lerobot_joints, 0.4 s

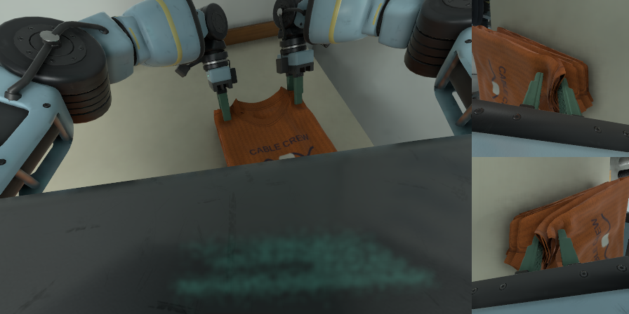R joints 112 22 -115 58 -60 104 -65, 500 -236 904, -61 -9 -78, -78 -11 62, 25. L joints 110 -8 -117 41 139 -96 140, 474 -29 904, -61 -8 -78, 78 10 -62, 25. Torso joints 445. Base. Head -9 66. Camera 150 -9 1335, 40 -6 -91, -15 -99 0
{"right_j1.pos": 112.3, "right_j2.pos": 22.2, "right_j3.pos": -114.9, "right_j4.pos": 58.1, "right_j5.pos": -60.4, "right_j6.pos": 104.3, "right_j7.pos": -65.5, "right_grip.pos": 23, "left_j1.pos": 110.0, "left_j2.pos": -7.6, "left_j3.pos": -116.5, "left_j4.pos": 41.2, "left_j5.pos": 139.3, "left_j6.pos": -95.5, "left_j7.pos": 140.2, "left_grip.pos": 22, "t1.pos": 445.1, "forward.pos": 0.0, "left.pos": 0.0, "turn_left.pos": 0.0, "pan.pos": -8.5, "tilt.pos": 65.9}

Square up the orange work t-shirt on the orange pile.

{"right_j1.pos": 113.1, "right_j2.pos": 22.8, "right_j3.pos": -114.5, "right_j4.pos": 59.2, "right_j5.pos": -61.2, "right_j6.pos": 102.7, "right_j7.pos": -65.1, "right_grip.pos": 27, "left_j1.pos": 111.1, "left_j2.pos": -7.0, "left_j3.pos": -116.4, "left_j4.pos": 42.5, "left_j5.pos": 138.1, "left_j6.pos": -94.0, "left_j7.pos": 140.6, "left_grip.pos": 27, "t1.pos": 445.1, "forward.pos": -0.1, "left.pos": 0.0, "turn_left.pos": 0.0, "pan.pos": -8.4, "tilt.pos": 65.8}
